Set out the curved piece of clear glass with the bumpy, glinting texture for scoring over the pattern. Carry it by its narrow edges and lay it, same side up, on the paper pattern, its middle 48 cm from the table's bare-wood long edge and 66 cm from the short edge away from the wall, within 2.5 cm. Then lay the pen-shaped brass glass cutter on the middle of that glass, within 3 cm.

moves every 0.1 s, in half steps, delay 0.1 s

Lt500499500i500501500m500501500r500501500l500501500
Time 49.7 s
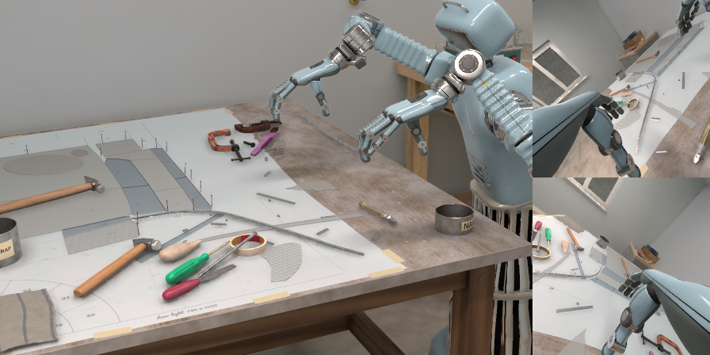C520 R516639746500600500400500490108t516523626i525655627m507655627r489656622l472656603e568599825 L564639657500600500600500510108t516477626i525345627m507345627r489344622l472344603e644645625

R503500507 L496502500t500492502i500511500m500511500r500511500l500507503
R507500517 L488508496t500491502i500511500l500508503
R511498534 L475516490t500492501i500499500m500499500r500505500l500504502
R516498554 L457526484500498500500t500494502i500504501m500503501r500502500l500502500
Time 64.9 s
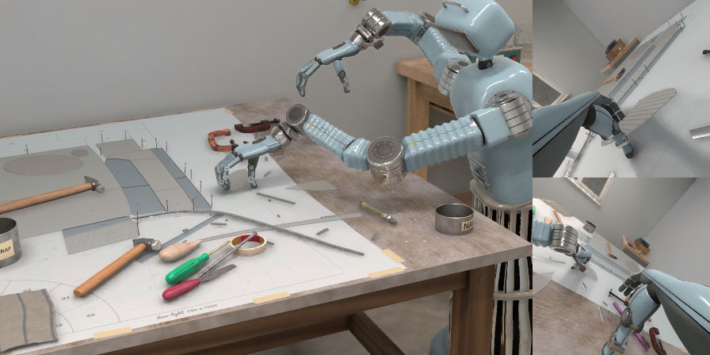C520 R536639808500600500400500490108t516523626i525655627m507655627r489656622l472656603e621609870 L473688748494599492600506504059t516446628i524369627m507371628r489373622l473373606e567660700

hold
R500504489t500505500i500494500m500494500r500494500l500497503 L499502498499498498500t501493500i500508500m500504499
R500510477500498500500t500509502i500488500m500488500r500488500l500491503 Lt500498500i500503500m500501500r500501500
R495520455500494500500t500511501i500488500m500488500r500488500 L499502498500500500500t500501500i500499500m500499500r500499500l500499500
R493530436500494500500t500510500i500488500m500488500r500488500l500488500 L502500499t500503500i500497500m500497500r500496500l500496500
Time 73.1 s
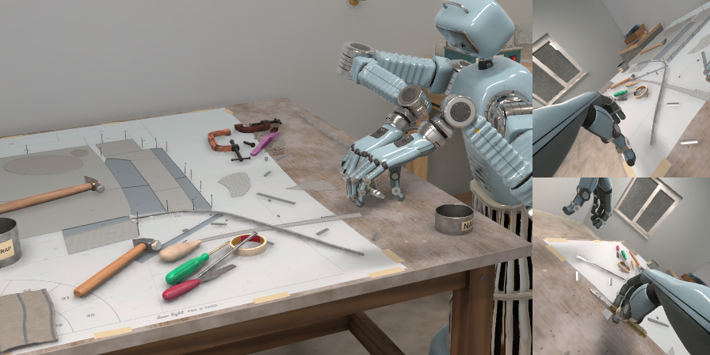C520 R554674696500600500413500451011t516573626i525601627m507601627r489599622l472597606e557614784 L553657635500600500600500510075t516457628i524365627m507365628r489364622l472362606e643663628

R462498530500506500500
R443498541500508500500
R428498552498512501500
R420498559498514501500
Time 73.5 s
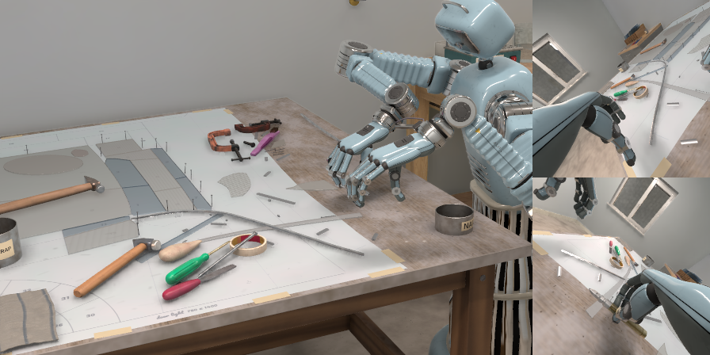C520 R544674703500600500410500456011t516573626i525601627m507601627r489599622l472597606e556615791 L553657635500600500600500510075t516457628i524365627m507365628r489364622l472362606e643663628

R416498560500514500500
R415498563501514502500
R415496563501514502500
R416496560500514500500
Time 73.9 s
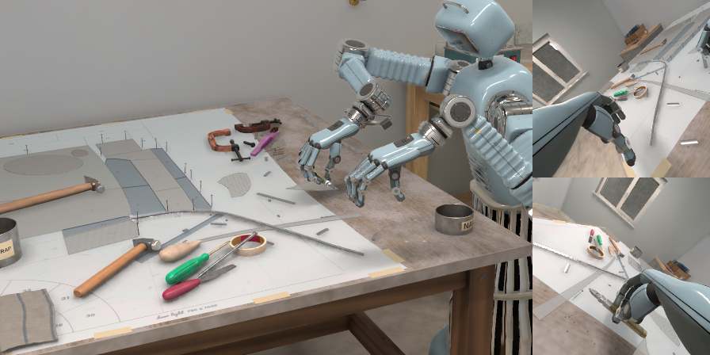C520 R525674717500600500406500466011t516573626i525601627m507601627r489599622l472597606e556616805 L553657635500600501600500510075t516457628i524365627m507365628r489364622l472362606e643663628

R416498560500514500500
R416498560501514502500
R417498562501514502500
R417496562500514500500e506498521
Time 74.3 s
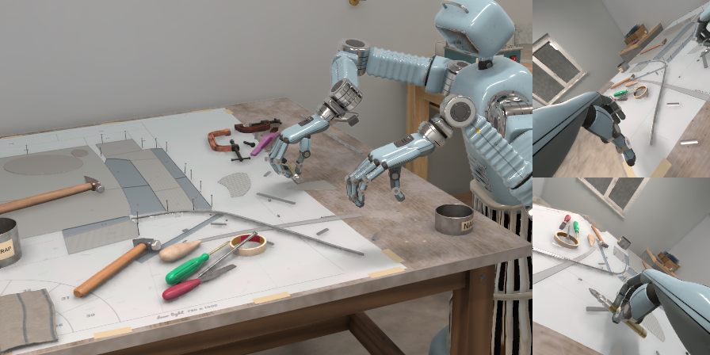C520 R506673731500600500403500476011t516573626i525601627m507601627r489599622l472597606e558617814 L553657635500600500600500510075t516457628i524365627m507365628r489364622l472362606e643663628

R414498561498514501500 Le496504501
R416500560499514503500
R420508559501512502500
R427512554501510502500
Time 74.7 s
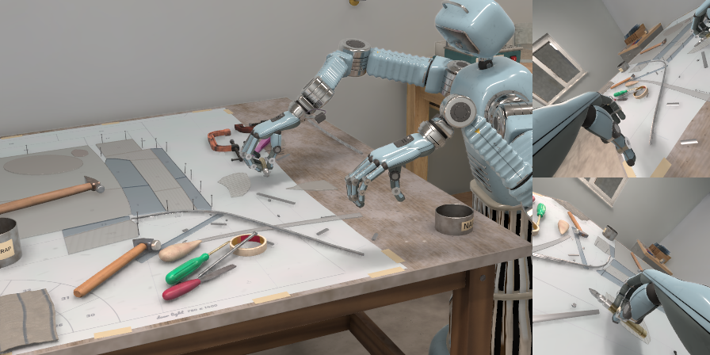C520 R487674745501600500401501486011t516573626i525601627m507601627r489599622l472597606e559618818 L553657635500600500600500510075t516457628i524365627m507365628r489364622l472362606e643663628

R434526547
R444538539
R461536528501502502500
R478530515t502508497m499496498
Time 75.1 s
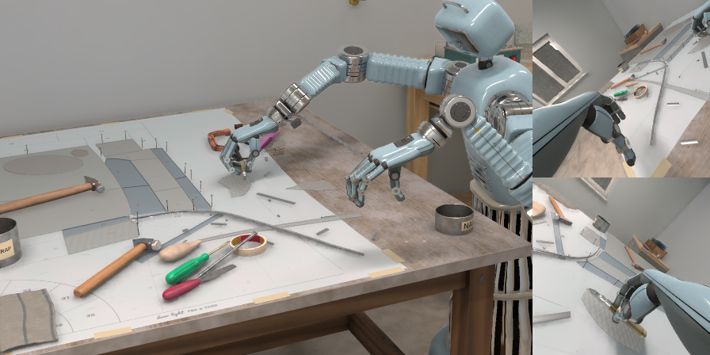C520 R473680755501600500401501490011t516573626i525601627m507601627r489599622l472597606e558623819 L553657635500600500599500510075t516457628i524365627m507365628r489364622l472362606e643663628

R490524506
R495522504
R498518501
R500514500
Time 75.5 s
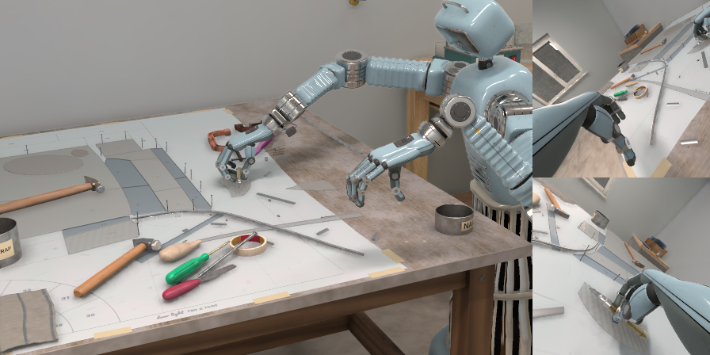C520 R471686756500600500400500490011t517573626i525601627m506600627r489599622l472597606e557627818 L553657635500600500600500510075t516457628i524365627m507365628r489364622l472362606e643663628

R502508499
hold
hold
hold
hold
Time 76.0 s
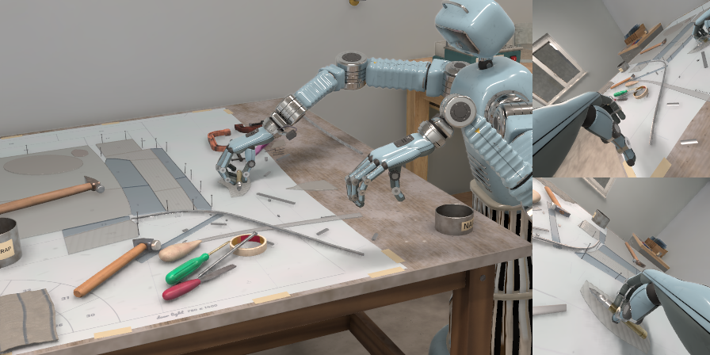C520 R471687756500600500400500490011t517573626i525601627m506600627r489599622l472597606e557628818 L553657635500600500600500510075t516457628i524365627m507365628r489364622l472362606e643663628

Rt500506499i500495499m500497499
Rt500502500i500498500m500499500
R500496500t500499500i500501500m500501500r500501500l500501500
R501494502t500497499i500504500m500503500r500504500l500504500
R501488502t500497502i500506500m500505500r500506500l500506500
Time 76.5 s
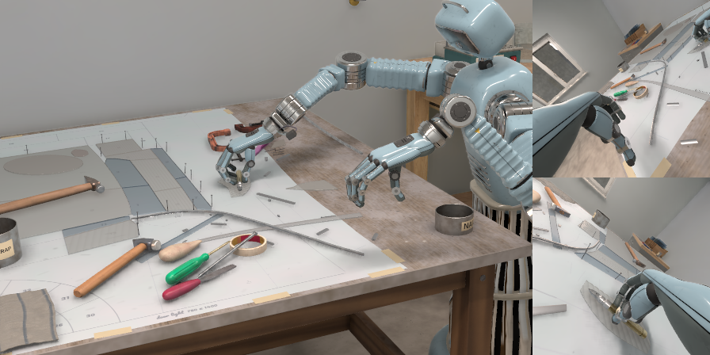C520 R471687756500600500400500490013t516572627i525601628m506601627r489599622l472597606e557628818 L553657635500600500600500510075t516457628i524365627m507365628r489364622l472362606e643663628

R500484500t500493500i500511500m500510500r500512500l500513501
R500482500t500498500i500507500m500508500l500513500
R500478500t500497499i500505500m500506500r500508500l500512499
R503470501t500488501i500513500m500514500r500515500l501513499
